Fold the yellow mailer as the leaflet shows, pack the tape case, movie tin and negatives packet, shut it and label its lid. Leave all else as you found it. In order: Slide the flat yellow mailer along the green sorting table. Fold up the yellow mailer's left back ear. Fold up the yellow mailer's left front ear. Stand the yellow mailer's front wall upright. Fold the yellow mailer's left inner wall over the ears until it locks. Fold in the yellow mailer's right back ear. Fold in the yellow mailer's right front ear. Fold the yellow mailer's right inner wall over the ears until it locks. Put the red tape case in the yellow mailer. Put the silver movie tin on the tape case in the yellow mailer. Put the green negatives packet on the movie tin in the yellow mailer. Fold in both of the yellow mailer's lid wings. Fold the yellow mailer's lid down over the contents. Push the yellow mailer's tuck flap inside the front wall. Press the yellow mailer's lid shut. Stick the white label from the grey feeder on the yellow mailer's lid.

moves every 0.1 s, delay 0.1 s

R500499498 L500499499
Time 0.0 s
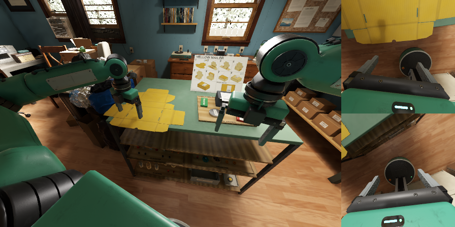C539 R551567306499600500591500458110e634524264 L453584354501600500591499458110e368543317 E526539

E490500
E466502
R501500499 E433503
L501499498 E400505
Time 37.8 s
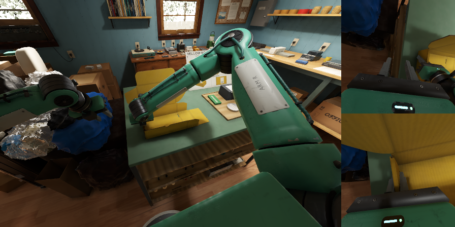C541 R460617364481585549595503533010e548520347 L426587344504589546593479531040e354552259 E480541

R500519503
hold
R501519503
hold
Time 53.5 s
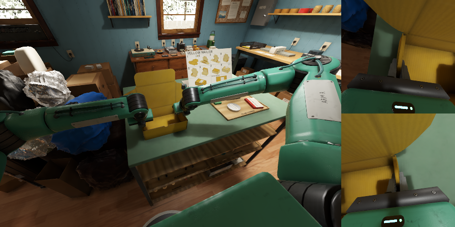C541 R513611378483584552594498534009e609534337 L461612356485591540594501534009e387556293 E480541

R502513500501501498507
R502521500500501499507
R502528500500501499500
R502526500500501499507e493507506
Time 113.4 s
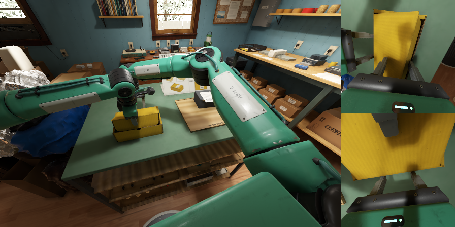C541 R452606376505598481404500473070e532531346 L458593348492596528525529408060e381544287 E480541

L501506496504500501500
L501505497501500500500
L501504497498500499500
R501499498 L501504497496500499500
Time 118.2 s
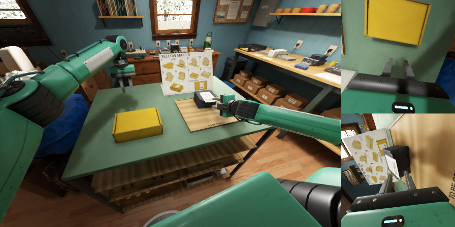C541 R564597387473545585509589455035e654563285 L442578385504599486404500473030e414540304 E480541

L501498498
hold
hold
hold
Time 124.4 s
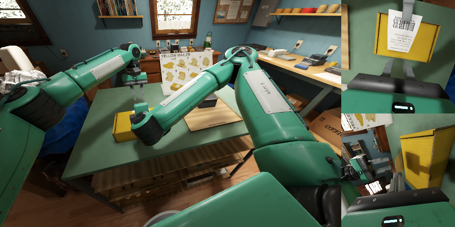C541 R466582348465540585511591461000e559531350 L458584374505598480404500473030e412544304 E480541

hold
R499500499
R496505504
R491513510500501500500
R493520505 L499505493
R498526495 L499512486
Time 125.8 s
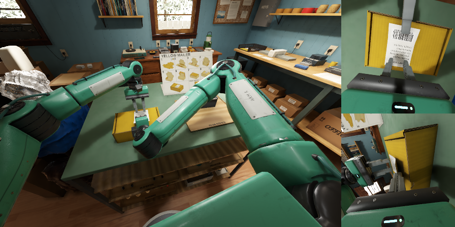C541 R464599347466540585510592461000e552542352 L459601367505598480404500473030e404554302 E480541

hold
R500499499
R500499499500500500512
hold
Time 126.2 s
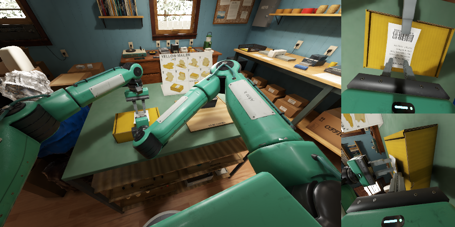C541 R464599347466540585510591461000e552543353 L459601367505598480404500473030e404555302 E480541

hold
hold
R501498498e500496499
R504496489e494485497
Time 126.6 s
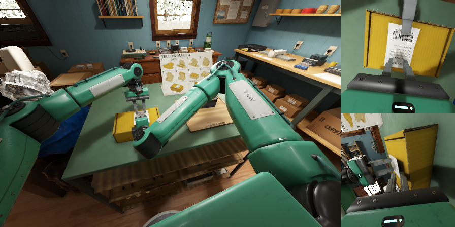C541 R464599347466540585510591461012e552542352 L459601367505598480404500473030e404555302 E480541

R507494477e485472494
R509493469500499500500e477465489
R509494468e474465487
R507507479e478484492
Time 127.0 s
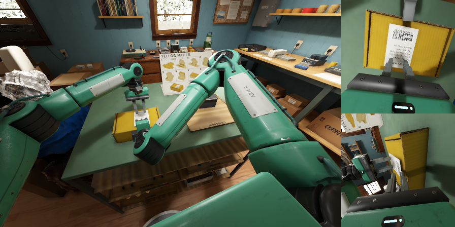C541 R467596338465540585511592461012e544528348 L459600367505598480404500473030e404554302 E480541

R503524492e483509500
R500530502e488520503
R499524505 L500502498
R499514503 L502502490499500500500
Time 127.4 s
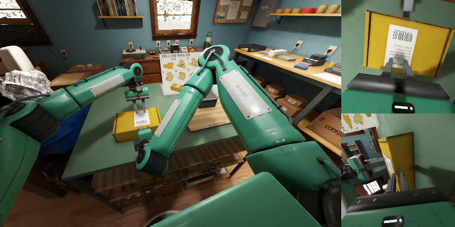C541 R468605336465540585510592461012e538533349 L459600367505598480404500473030e404554302 E480541

L504503481498500500500
L506503473497500499500
L507503471496501499500
L507503471e489504495
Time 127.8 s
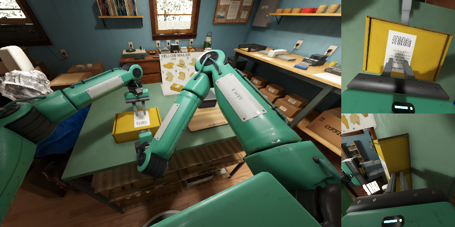C541 R468607336465540585511592461012e537534349 L461601360506597479404500473030e399556300 E480541

L508503472497500500500e490503496
L507503472496500499500e491505496
L507503472e492507496
L505503480497501500500e496505498
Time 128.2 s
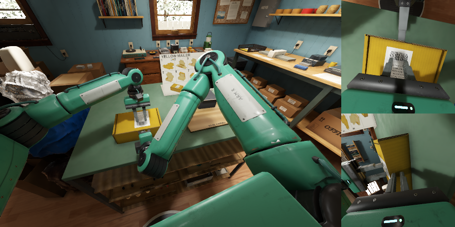C541 R468607336465540585511592461012e537535349 L464601350507597476404500473030e394557297 E480541

hold
hold
L501502497
R499499500500500500518 L501501498499500500530
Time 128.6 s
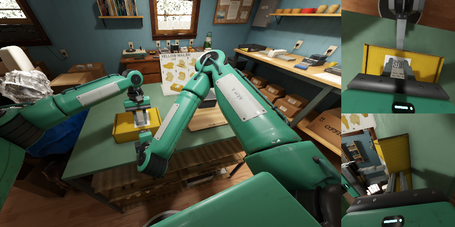C541 R468607336465540585511592461012e537534349 L465601347507596475404500473030e394557297 E480541

R502495492e497496498 L500490500e503492501
R505489481499500500500e487482492 L500475504501500501500e505474500
R509479479494498497500e504467491 L497463515503500501500e508466503
R512468487488496494500e538459494 L493461525504500501500e514471505
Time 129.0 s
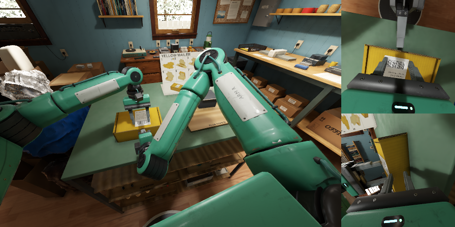C541 R470605331465542584511591460030e536527346 L465595348506597475404500473060e395548297 E480541

R514462494484494493500e564464497 L492463533504500501500e519478506
R515461496482494492500e572474496 L492464536504500501500e522479507
R514460496482494492500 L492464535504500501500e525470505
R513461495483494493500 L491465532504500501500e527470505
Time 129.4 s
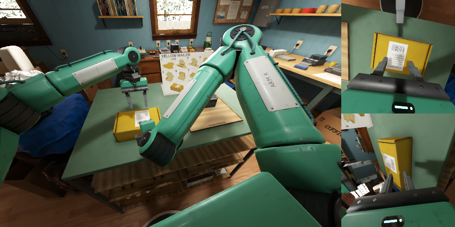C541 R475590329466563569525577441030e562514344 L461579362506598480404500473060e403538299 E480541

R509472494489495495500 L493474521503500501500
R503488496495498498500 L497489508
hold
hold
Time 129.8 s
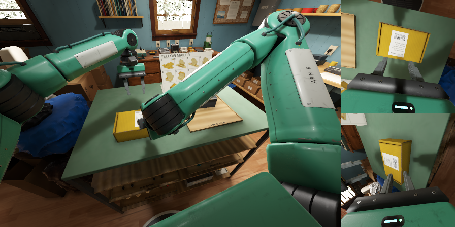C541 R478580328466574558532567433030e572511341 L458571370504598483404500473060e408533300 E480541

R500500499
hold
hold
R501500499 L501499498
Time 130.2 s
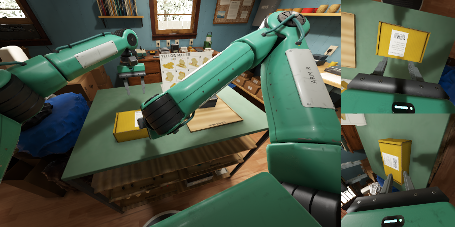C541 R478581328466574558532567433030e572511341 L459571369504598483404500473060e408533300 E480541

hold
hold
R500499498
hold
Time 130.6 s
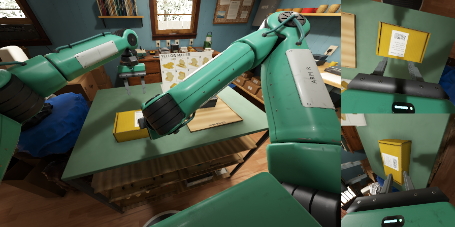C541 R479581328466574558532567433030e573511341 L459571369504598483404500473060e408533300 E480541

hold
hold
hold
hold
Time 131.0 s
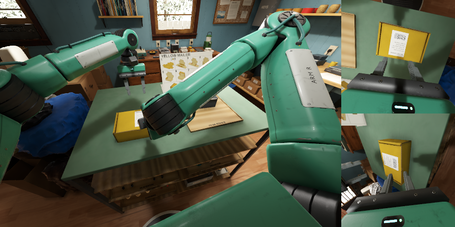C541 R479581327466574558532567433030e573511341 L459571369504598483404500473060e408533300 E480541

hold
hold
hold
hold
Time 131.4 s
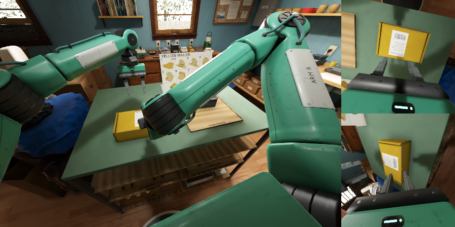C541 R479581327466574558532567433030e573511341 L459571369504598483404500473060e408533300 E480541

done
